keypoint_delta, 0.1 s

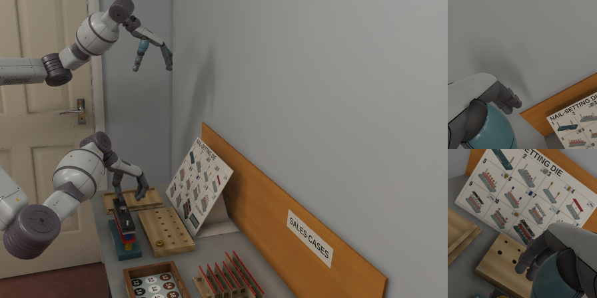R -324 747 1510, 1 100 0, 93 0 37, 40, tips 15 27 153, 33 88 155, 9 88 154. L -279 301 1807, 0 100 0, -89 0 -45, 119, tips 22 14 152, 30 -130 154, 6 -130 154. Base. Camera 888, 2 34 94, 100 -5 0

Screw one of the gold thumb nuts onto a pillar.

R506496492494500499504500502t505495501i500500501m500500500 L500499500 B500500500
